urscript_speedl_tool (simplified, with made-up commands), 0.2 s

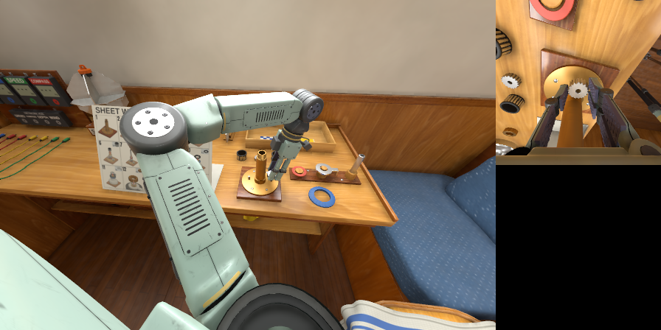R 92 418 425, -25 97 -4, 16 0 -99, 35. Base. Camera 1340, 0 67 74, 100 0 0

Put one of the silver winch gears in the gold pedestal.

speedl(in_tool([0.011, 0.002, 0.042, 0.00, 0.00, 0.00]), a=5)
rq_move(194)
set_base([0.000, 0.000, 0.00])
